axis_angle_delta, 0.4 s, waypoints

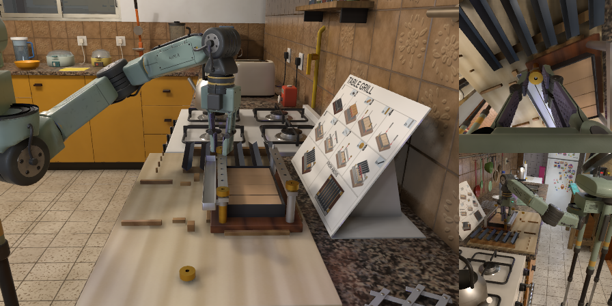R 692 1 103, 0 0 -100, 81 -59 0, 23. Base. Camera 481 -860 401, 25 91 -34, 97 -26 1

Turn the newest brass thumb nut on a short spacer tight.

position: 0.0 0.1 0.0; rotation: 0.00 0.00 -1.00 32.8; gripper: 1.5
base: 0.0 0.0 0.0
